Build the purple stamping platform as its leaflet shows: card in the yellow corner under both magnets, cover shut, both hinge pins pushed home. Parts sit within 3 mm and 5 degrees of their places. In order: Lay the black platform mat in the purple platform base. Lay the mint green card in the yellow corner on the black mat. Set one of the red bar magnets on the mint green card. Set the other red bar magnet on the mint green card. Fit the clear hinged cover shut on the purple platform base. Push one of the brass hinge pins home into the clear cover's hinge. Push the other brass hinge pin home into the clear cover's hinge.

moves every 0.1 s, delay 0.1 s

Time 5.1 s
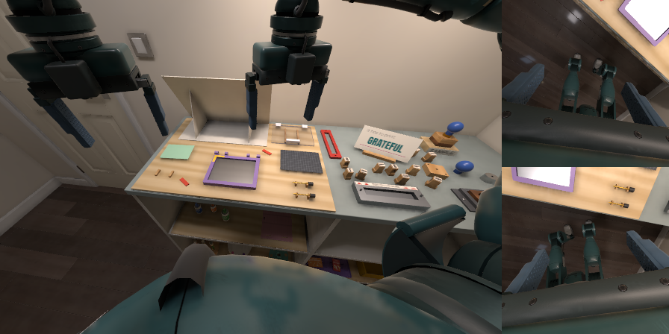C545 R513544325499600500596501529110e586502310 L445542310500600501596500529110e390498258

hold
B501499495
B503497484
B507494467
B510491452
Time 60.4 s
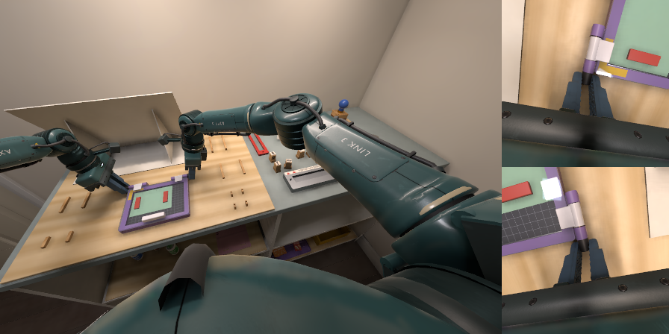C545 R442615350475596493471499596019e521541321 L392614336525596508530500405018e379533262

R500500501
hold
hold
R502495500 L498495499
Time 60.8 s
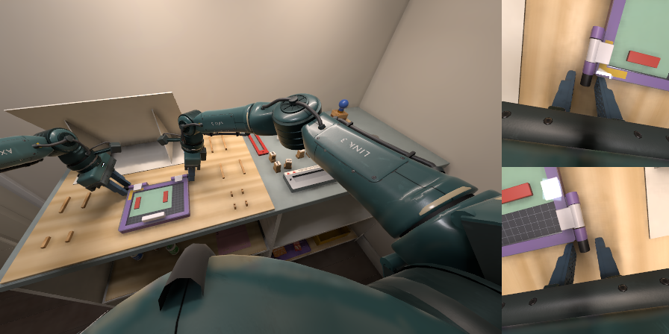C545 R442615351475596493471499596029e521542321 L392614336525596508530500405028e379533262

R504486501 L496487498e498491495
R510477503 L491477497e497486493
R516470504 L484470495
R521468506 L478468494
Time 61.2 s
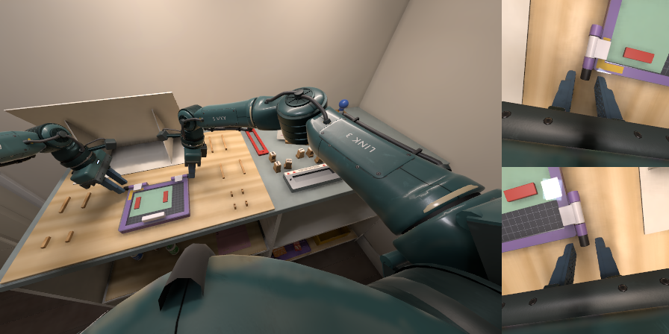C545 R445608351475596493471499596029e526536323 L390607335525596508530500405028e377529259

R523468507 L477468493
R521473506 L480473494
R515480504 L486480496
R509489502 L491489497
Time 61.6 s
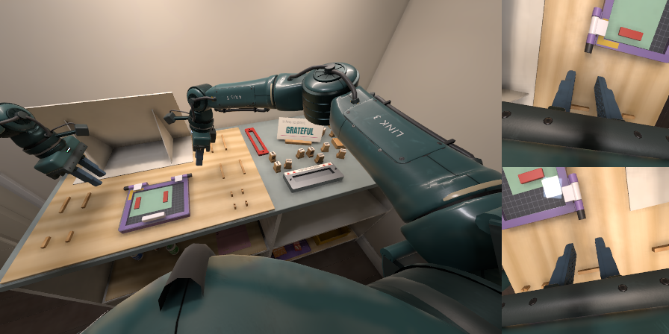C545 R453596354474596493471499596029e535528326 L381595332525596508530500405028e375525255

L496495499
R500499500 L499499500
hold
R500500500
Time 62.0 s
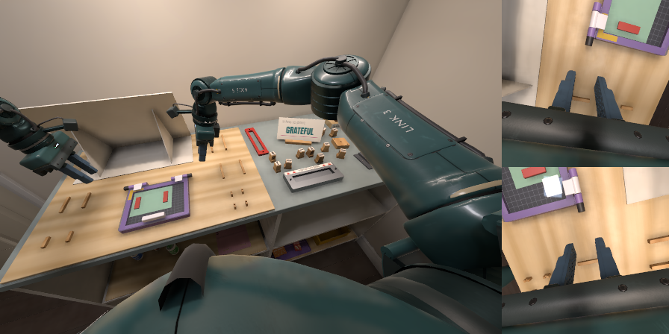C545 R455594354475596493471499596029e536528326 L379593332525596508530500405028e375525254

hold
hold
L501501500
hold
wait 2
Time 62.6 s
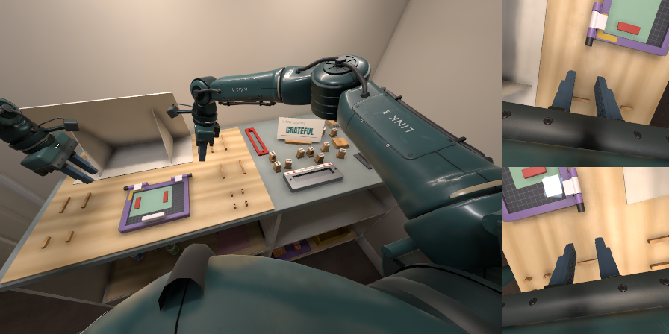C545 R455594354475596493471499596029e536528326 L380593332525596508530500405028e375525254

hold
hold
hold
hold
